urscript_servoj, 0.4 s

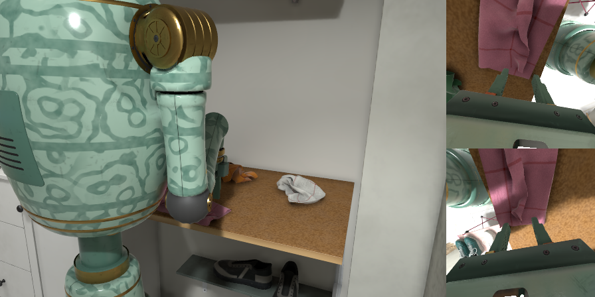R joints 4 -1 -29 114 115 154 42, 310 -92 59, 1 1 -100, 98 20 1, 46. L joints 11 22 -48 123 79 -143 34, 264 112 57, 0 -1 -100, -98 -20 0, 50. Torso joints 459. Base. Camera -384 -652 440, 77 58 -25, 60 -80 1
servoj([0.0698, -0.0096, -0.4996, 1.9928, 2.0094, 2.6914, 0.7281]) # right
rq_move(149) # right
servoj([0.1989, 0.3903, -0.8372, 2.1482, 1.3783, -2.4887, 0.5943]) # left
rq_move(140) # left
set_torso([0.459])
set_base([0.000, 0.000, 0.0000])

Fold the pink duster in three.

servoj([0.0215, -0.0489, -0.4487, 1.9326, 2.1158, 2.4883, 0.8200]) # right
servoj([0.1727, 0.3881, -0.8476, 2.0673, 1.2176, -2.3154, 0.4391]) # left
set_base([0.000, 0.000, 0.0002])
